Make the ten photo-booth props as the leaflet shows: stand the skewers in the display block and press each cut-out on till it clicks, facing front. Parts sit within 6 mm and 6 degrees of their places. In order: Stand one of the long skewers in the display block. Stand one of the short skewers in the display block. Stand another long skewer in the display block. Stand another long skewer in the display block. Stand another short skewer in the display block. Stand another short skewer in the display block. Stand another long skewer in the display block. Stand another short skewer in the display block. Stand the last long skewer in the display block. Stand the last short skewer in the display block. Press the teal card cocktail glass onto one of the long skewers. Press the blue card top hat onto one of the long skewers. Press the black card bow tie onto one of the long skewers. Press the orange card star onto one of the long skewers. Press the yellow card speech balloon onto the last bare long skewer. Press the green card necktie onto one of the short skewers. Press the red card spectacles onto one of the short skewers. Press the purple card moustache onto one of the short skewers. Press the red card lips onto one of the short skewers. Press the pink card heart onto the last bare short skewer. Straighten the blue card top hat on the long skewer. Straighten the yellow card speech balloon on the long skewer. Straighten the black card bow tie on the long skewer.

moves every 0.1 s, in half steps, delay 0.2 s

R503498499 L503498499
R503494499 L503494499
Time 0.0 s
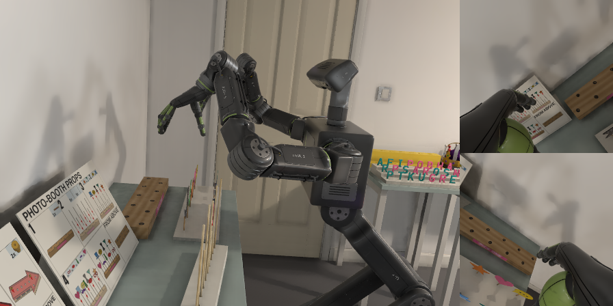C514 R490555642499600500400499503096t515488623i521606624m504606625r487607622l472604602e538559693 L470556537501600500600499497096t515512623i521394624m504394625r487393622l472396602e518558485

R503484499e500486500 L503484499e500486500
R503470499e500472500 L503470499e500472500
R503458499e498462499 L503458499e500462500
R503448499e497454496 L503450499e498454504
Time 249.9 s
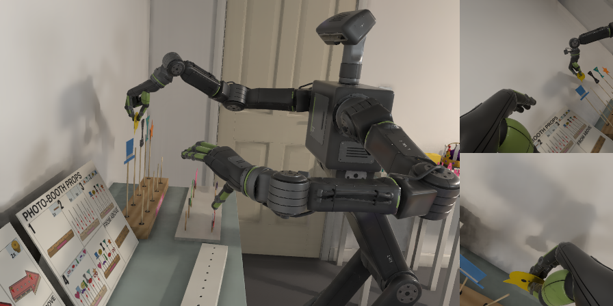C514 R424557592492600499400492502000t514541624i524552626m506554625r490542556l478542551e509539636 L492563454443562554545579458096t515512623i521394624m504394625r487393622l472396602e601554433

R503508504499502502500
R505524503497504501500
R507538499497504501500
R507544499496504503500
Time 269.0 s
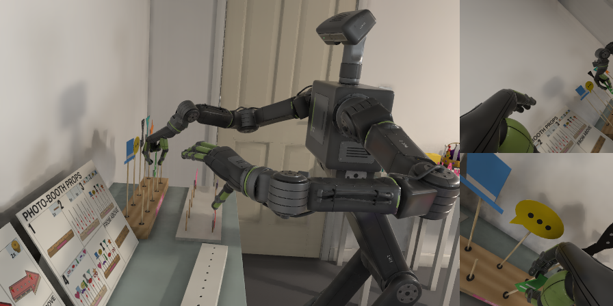C514 R439599606496600497400496505018t515530624i524563626m507563625r490541561l478540555e523564656 L492563454443562554545579458096t515512623i521394624m504394625r487393622l472396602e601554433

R502440501m499500500r500500502l501500502
R504436500r500500502
R513440498r500500502
R526458494501498498500r500500502
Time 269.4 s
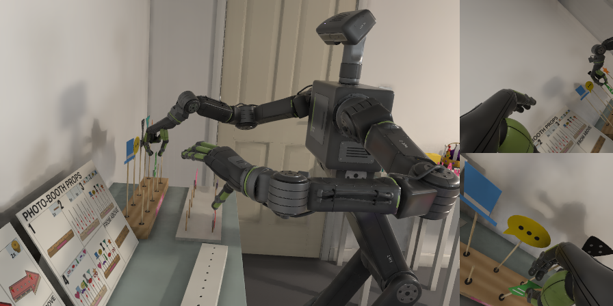C514 R439589606496600497400496505017t515531624i524563626m506563625r490541564l479539559e522561656 L492563454443562554545579458096t515512623i521394624m504394625r487393622l472396602e601554433

R540484490
R557512483500498500500
R571532477e523522521
R579544475502498501500
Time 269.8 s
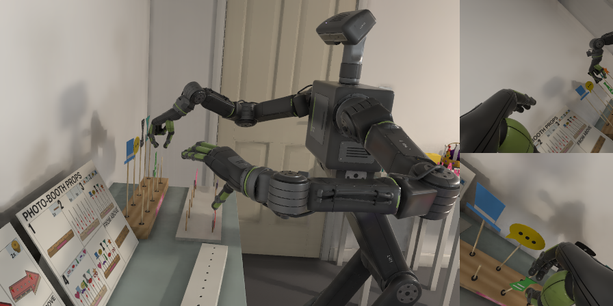C514 R444582604496600498400497504017t515531624i524563626m506563625r490541566l479539560e522558658 L492563453443562554545579458096t515512623i521394624m504394625r487393622l472396602e601554433

R580550473
R580552473500498500500
R579554475500498500500
R579558475
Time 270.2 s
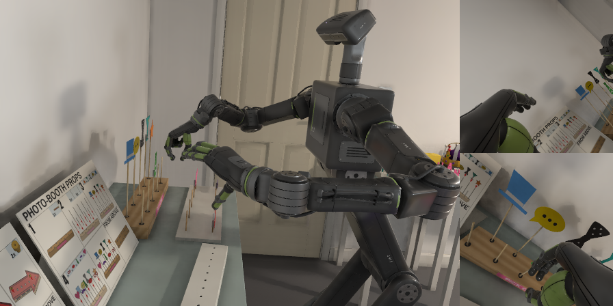C514 R462592597495600499400495502017t515531624i524563626m506563625r490541566l479539560e527564662 L492563454443562554545579458096t515512623i521394624m504394625r487393622l472396602e601554433

R577558475502498501500
R577558475e523532499
R577560475500498500500e522532496
R571558477500498500500
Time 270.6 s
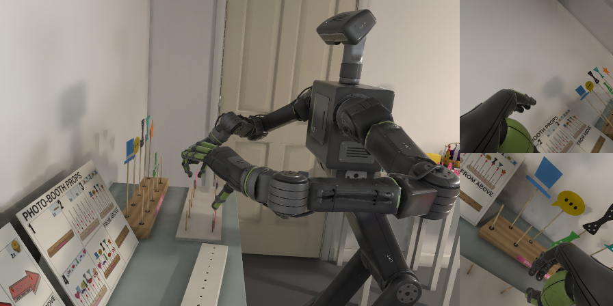C514 R477604592494600499400494501017t515531624i524563626m506563625r490541566l479539560e533572663 L492563454443562554545579458096t515512623i521394624m504394625r487393622l472396602e601554433

R566552479
R554540484502498501500
R537528490
R522518493
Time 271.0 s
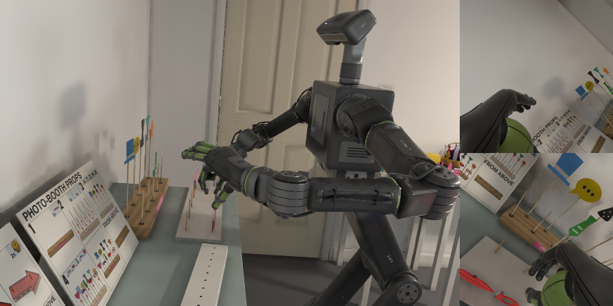C514 R492616587494600499400494500017t515531624i524563626m506563625r490541566l479539560e539580662 L492563454443562554545579458096t515512623i521394624m504394625r487393622l472396602e601554433

R510506499
hold
hold
R501512503500496500500
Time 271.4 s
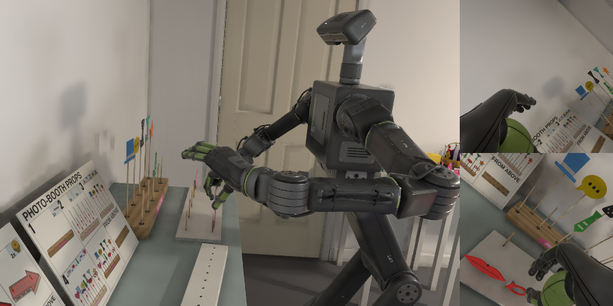C514 R498621585493600500400493500017t515531624i524563626m506563625r490541566l479539560e541583661 L492563454443562554545579458096t515512623i521394624m504394625r487393622l472396602e601554433

R502524501500494500500
R502534501498494499500
R501536503
R501532503e506504501
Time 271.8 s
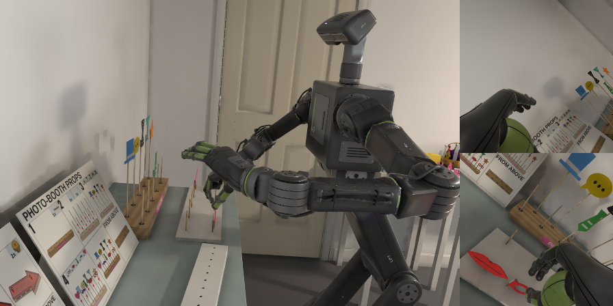C514 R498625585494600500400494497017t515531624i524563626m506563625r490541566l479539560e542584662 L492563454443562554545579458096t515512623i521394624m504394625r487393622l472396602e601554433

R502522501
R502510501
hold
hold
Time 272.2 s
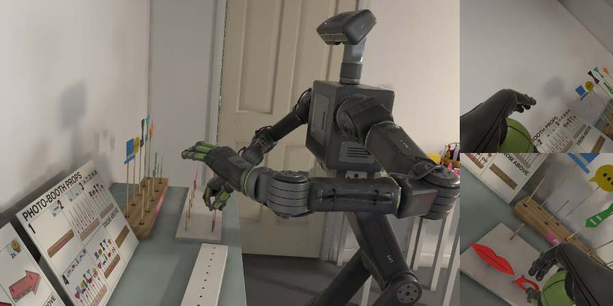C514 R498631585494600499400494496017t515531624i524563626m506563625r490541566l479539560e544585662 L492563454443562554545579458096t515512623i521394624m504394625r487393622l472396602e601554433

hold
Rt500505500i500494500m500496500
hold
Ri500494500m500496500
Rt500504500i500494499m500496500
Rt500504500i500494500m500496500
